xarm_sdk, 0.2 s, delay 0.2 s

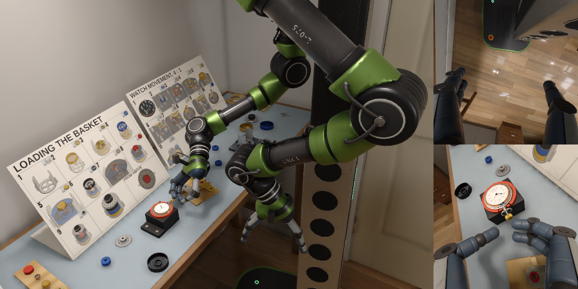R 301 136 888, 25 68 -69, 82 -53 -22, 18, tips 0 -18 130, 12 17 130, -12 17 131. L -16 222 914, 2 -1 -100, -100 -4 -2, 126, tips 0 75 145, 12 -74 147, -12 -74 147. Base. Camera -200 901 1649, 36 -77 -53, -92 -38 -7
right.set_servo_cartesian([300.8, 136.1, 887.8, -162.5, -43.5, 44.7])
right.set_gripper_position(121)
right.move_thumb(0.0, -18.3, 129.5)
right.move_index(11.5, 16.9, 130.3)
right.move_middle(-11.5, 16.5, 130.7)
left.set_servo_cartesian([-16.2, 221.9, 913.6, -178.7, -0.7, -87.8])
left.set_gripper_position(850)
left.move_thumb(0.0, 75.2, 145.4)
left.move_index(11.5, -74.1, 146.5)
left.move_middle(-11.5, -74.1, 146.5)
base.move(0.0, 0.0, 0.0)

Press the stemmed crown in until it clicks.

right.set_servo_cartesian([297.2, 146.4, 887.4, -162.4, -43.5, 44.7])
right.set_gripper_position(122)
right.move_thumb(0.0, -18.8, 129.4)
right.move_index(11.5, 17.3, 130.4)
right.move_middle(-11.5, 16.8, 130.8)
left.set_servo_cartesian([-16.1, 222.0, 913.6, -178.7, -0.7, -87.8])
base.move(-0.1, 0.0, 0.0)
